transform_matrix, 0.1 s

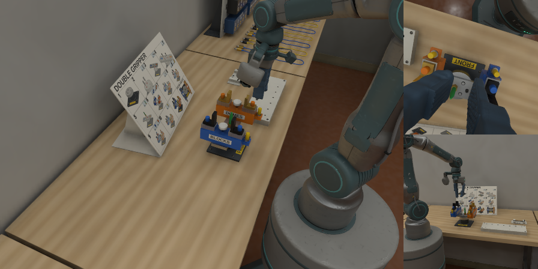R 340 -115 1126, 0 -1 -100, -21 98 -1, 22. Base. Camera 10 661 1695, 42 -61 -67, -81 -59 3
matrix: -0.977 -0.215 0.002 0.340 -0.215 0.977 -0.009 -0.115 0.000 -0.009 -1.000 1.126; gripper: 0.022
base: 0.000 0.000 0.000

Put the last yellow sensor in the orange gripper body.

matrix: -0.977 -0.215 -0.001 0.334 -0.215 0.977 0.000 -0.081 0.001 0.000 -1.000 1.144
